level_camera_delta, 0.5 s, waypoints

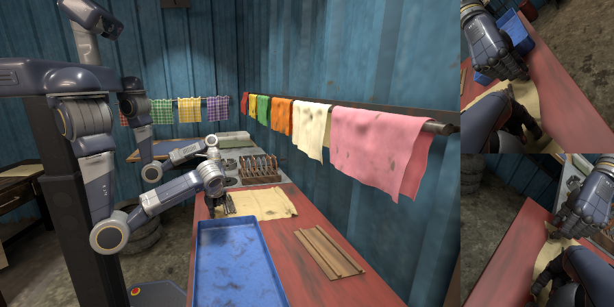R -88 457 735, 0 100 1, 0 -1 100, 3, tips 16 35 123, 16 61 124, 6 44 68, -10 41 61, -21 39 55. L -93 456 892, 1 100 0, -15 1 99, 20, tips 15 -19 124, 16 -66 124, 7 -43 73, -10 -40 65, -21 -39 59. Base. Camera 1290, -1 29 96, 100 5 0

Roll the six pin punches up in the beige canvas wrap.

R501503500500500500527t500482502i499516502m500500506r500499505l500499503 L500504500499500500486t500490499i500504500m500500495r500500495l501499496 B500500500
